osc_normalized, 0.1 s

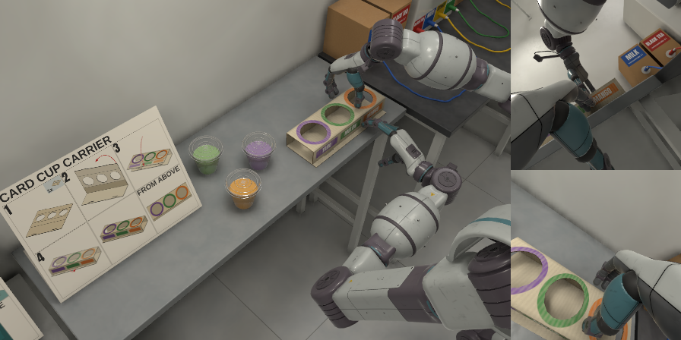R 803 -107 926, -14 -2 -99, 97 17 -15, 71, tips 21 11 153, 30 101 155, 6 104 155. L 669 -134 822, 81 12 -57, -57 -6 -82, 119, tips 21 14 152, 30 -130 154, 12 -125 157. Base. Camera -16 805 1982, 53 -38 -76, -58 -82 0

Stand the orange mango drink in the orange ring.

[0.002, -0.002, 0.005, 0.000, 0.000, 0.000, -0.25, 0.000, 0.000, 0.000, 0.000, 0.000, 0.000, 0.000, 0.000, 0.000, -0.004, 0.003, 0.001, 0.000, 0.000, 0.000, -1.00, 0.000, 0.000, 0.000, 0.000, 0.000, 0.000, -0.007, -0.006, -0.005, 0.000, 0.000, 0.000]
